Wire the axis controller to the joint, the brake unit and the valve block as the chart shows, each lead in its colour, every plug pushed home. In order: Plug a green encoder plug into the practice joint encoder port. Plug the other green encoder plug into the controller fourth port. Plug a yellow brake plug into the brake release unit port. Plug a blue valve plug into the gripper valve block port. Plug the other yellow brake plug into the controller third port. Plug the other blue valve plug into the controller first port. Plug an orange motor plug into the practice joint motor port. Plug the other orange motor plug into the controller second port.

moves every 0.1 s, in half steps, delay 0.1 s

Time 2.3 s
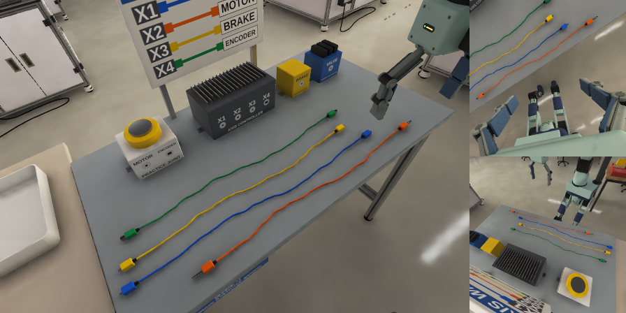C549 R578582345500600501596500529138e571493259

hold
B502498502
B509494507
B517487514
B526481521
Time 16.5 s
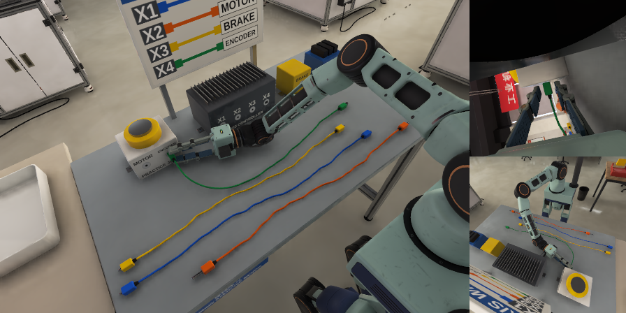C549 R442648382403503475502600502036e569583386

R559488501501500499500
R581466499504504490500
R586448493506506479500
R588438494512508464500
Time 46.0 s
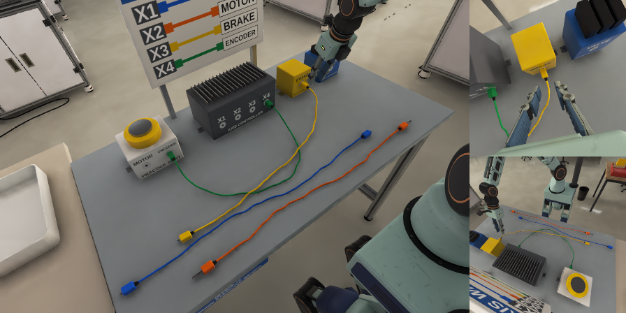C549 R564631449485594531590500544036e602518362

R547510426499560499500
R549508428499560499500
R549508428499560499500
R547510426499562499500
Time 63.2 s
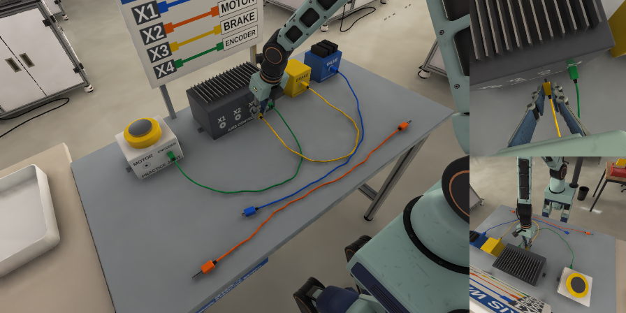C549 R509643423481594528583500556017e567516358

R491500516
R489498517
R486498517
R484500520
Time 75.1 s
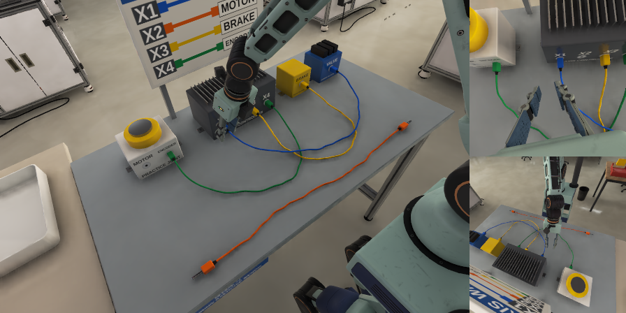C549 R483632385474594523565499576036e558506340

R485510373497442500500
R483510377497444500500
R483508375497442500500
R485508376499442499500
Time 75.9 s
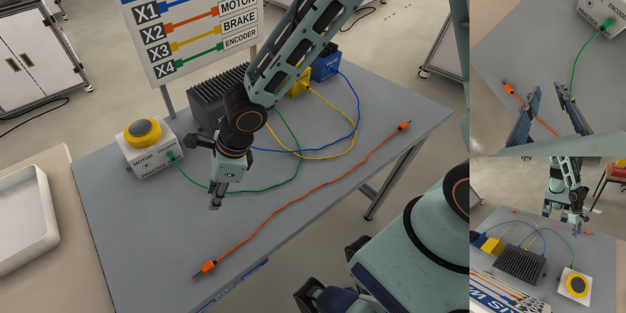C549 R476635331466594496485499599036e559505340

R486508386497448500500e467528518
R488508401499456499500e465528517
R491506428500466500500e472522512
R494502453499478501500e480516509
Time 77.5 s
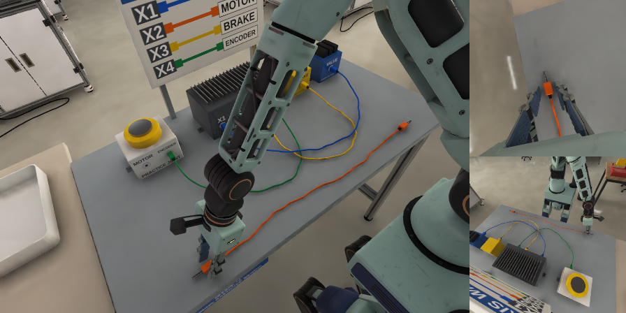C549 R472653299472594480442500582036e537516337

R500500500500500500500
hold
R499500501500500500464
hold
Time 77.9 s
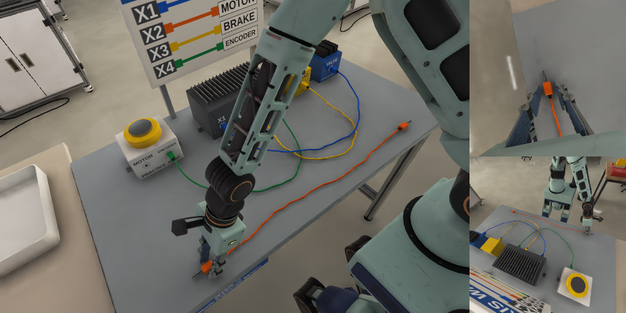C549 R472654299472594480443500582036e536517336

hold
hold
hold
hold
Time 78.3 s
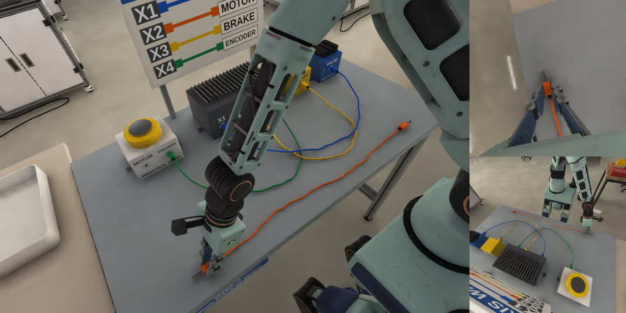C549 R472654299472594480443500582017e536517336

hold
hold
R493476507500510500500
R485452519500520500500
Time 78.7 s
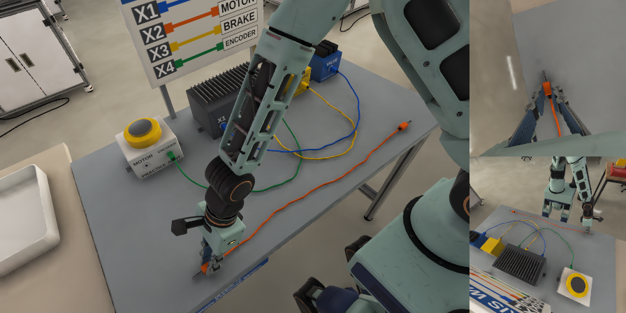C549 R472654299472594480442500582017e536517336

R476440532500532500500
R465444544500540500500e528474491
R454460555500548500500e511484483
R450482562500554500500
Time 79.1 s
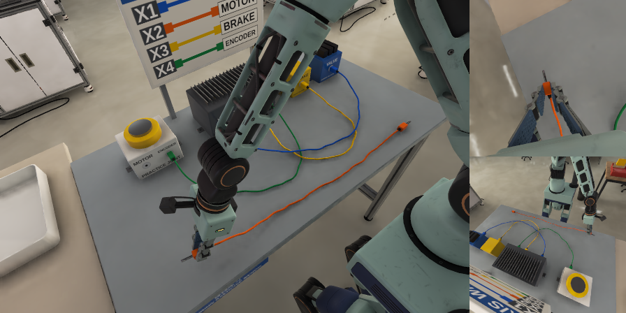C549 R467643305468594487462500592017e543510335

R447496565500556500500
R447498565503556500500
R447500565503556500500
R447500565501556501500
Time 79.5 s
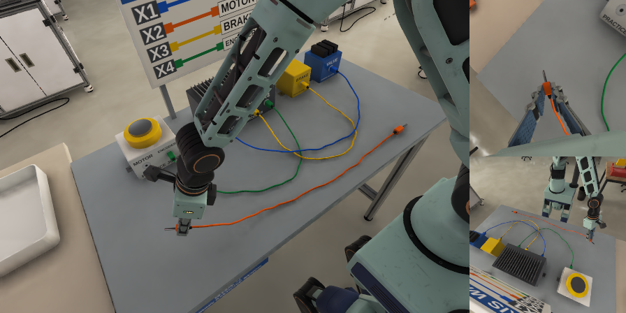C549 R456640320466594500502501600017e538510328

R446500567501556501500
R448500567503554500500
R447500565503556500500
R448502564501554501500
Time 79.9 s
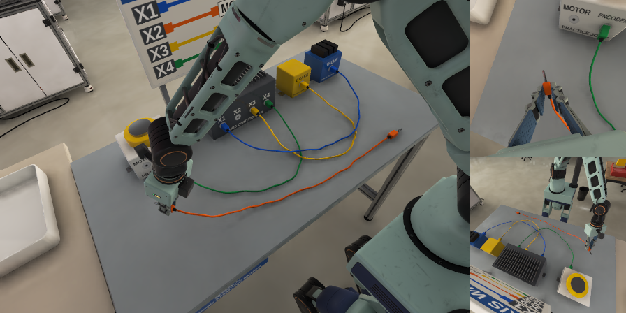C549 R444640334469594514543500590017e530515323

R451504561501548501500
R457508558501540501500
R461512551501532501500
R463514548501526501500
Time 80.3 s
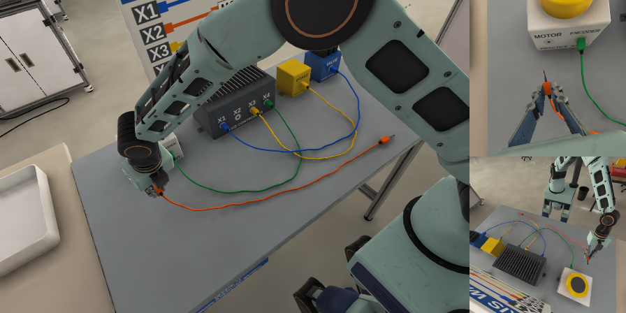C549 R434641347477594524572500569017e521524321

R470514541501520501500e475540512
R478512532501514501500
R488506519
hold
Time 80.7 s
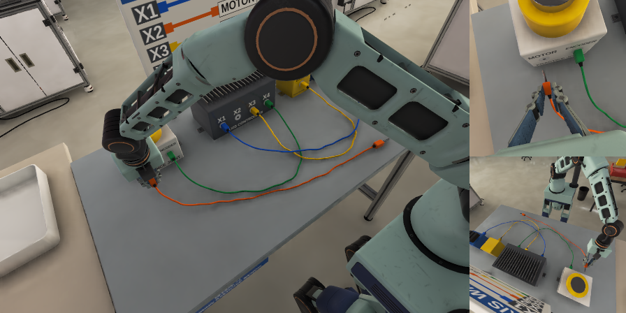C549 R427644356481594528582500557017e515533323

hold
hold
R500496511
R499494524
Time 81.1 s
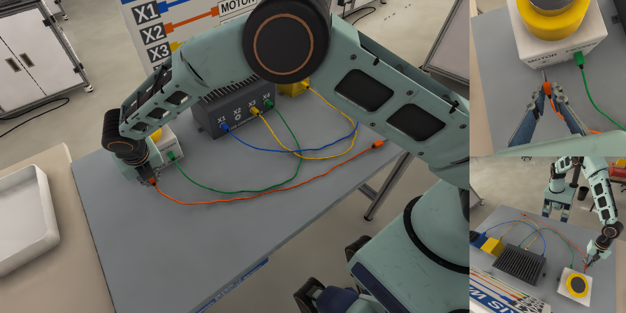C549 R427644357480594528583500556017e514533323

R497494524
R494498519
R492500514
R491500516
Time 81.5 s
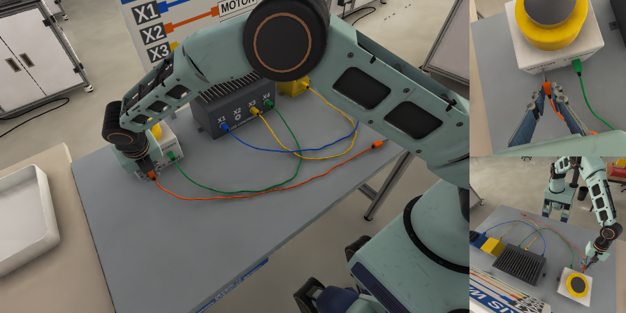C549 R426643361480594528582500557017e515535326

R489500517
R485500519
R486498517
R485500522
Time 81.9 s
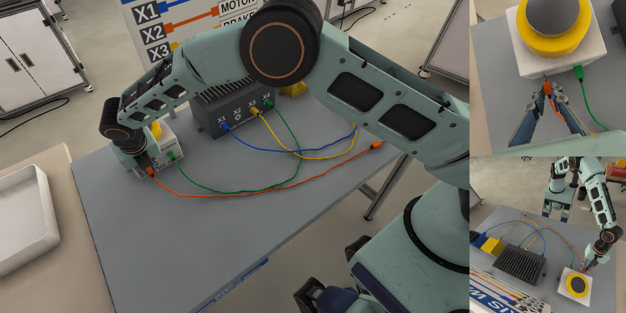C549 R424643364481594528583500556017e513538328

R484500523
R480500528
R477500533
R480498530
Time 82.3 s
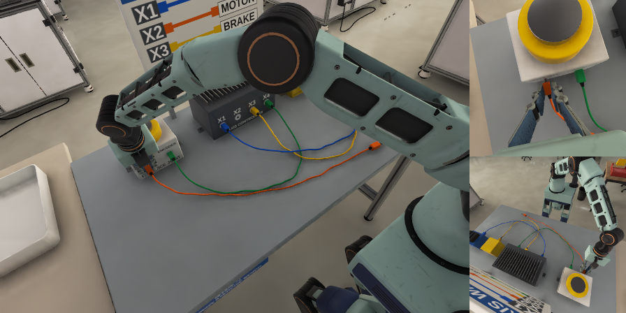C549 R422643367482594528583499556017e512541329

R482498525
hold
hold
R493498510
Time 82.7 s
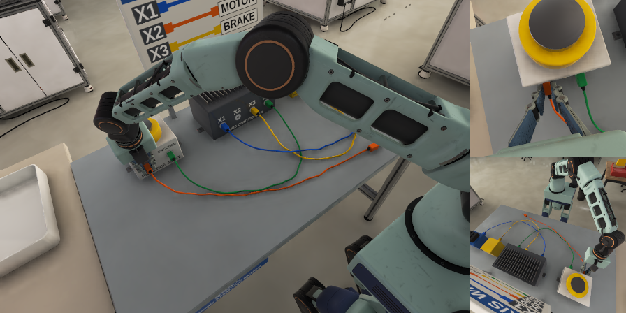C549 R421643368483595527583499556017e512543330

R501500499
R503500497
R503498497
hold
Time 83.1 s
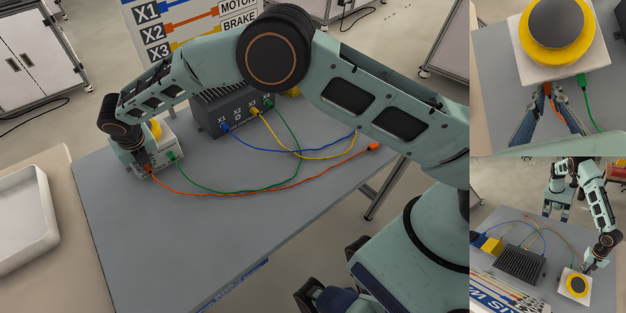C549 R422643368480594528582500557017e513541329

hold
R501498499500500500519
R500498500
hold
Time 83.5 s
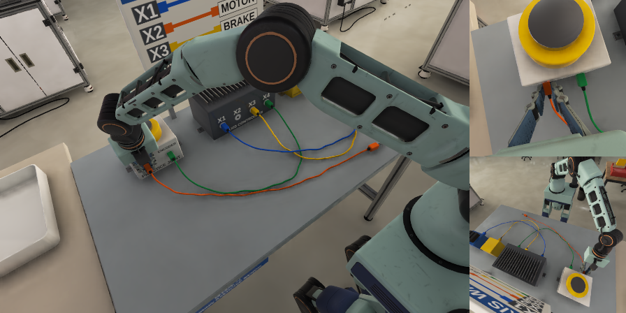C549 R422643368481594528582500557022e513541329

hold
hold
hold
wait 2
R508476488
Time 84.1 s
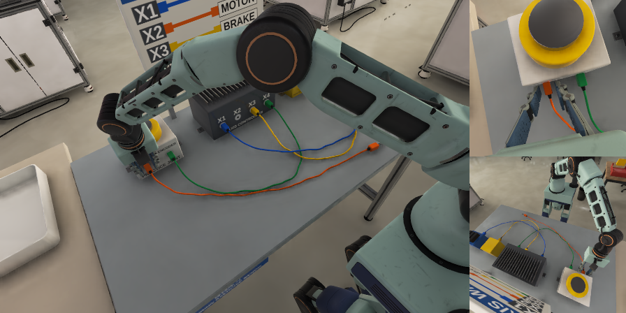C549 R422643368480594528582500557036e513541329

R520454475500502500500
R543442472500508500500
R567448478501514499500
R595468496501524499500
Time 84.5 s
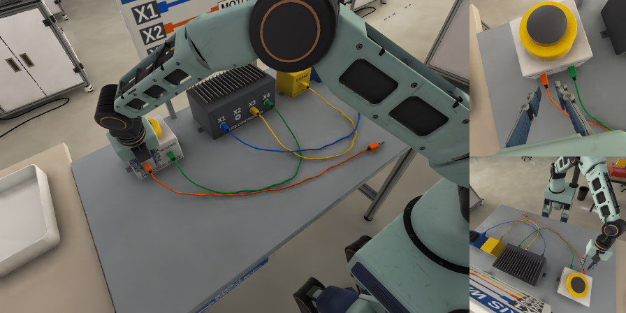C549 R428634363481594529585501553036e517531326

R616490510499532499500
R625504519499536499500e551444490
R628506521500536497500
R624504520500536497500
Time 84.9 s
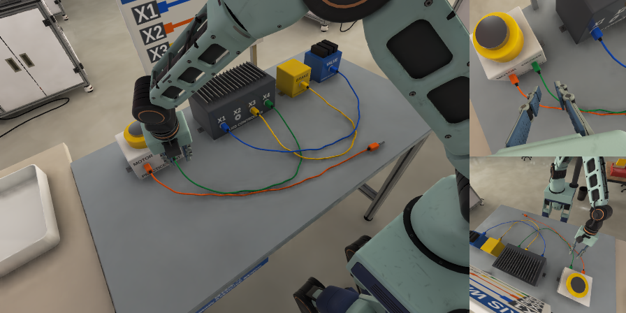C549 R453632365488594533595501533036e528516322

R622504519499536499500
R627504520499538499500
R627504520500538497500
R625506519500536497500
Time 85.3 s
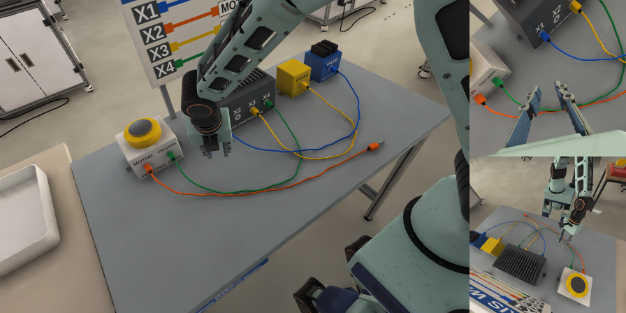C549 R480633369497594534600501506036e538507318

R625506519500536497500
R622504519500536497500
R625504519500538497500
R625504519499536499500
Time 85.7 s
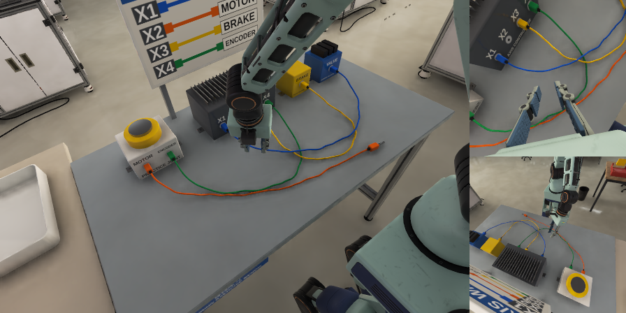C549 R507634373506594534598501479036e546501316

R624504517499536499500
R622504519500536497500
R622504519500536497500
R624504517501536499500
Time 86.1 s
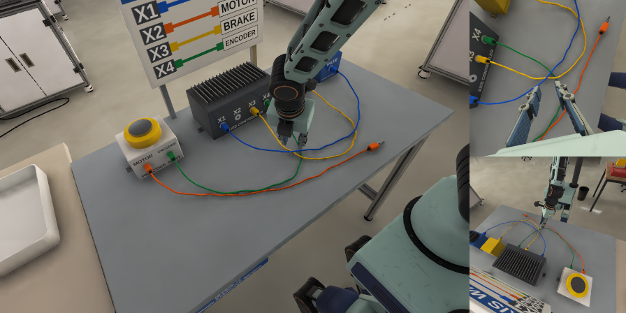C549 R534635377515594530589500454036e554498316

R624504517501536499500
R624504517500536497500
R621504517499536499500e529498525
R622504519500536500500e529498527
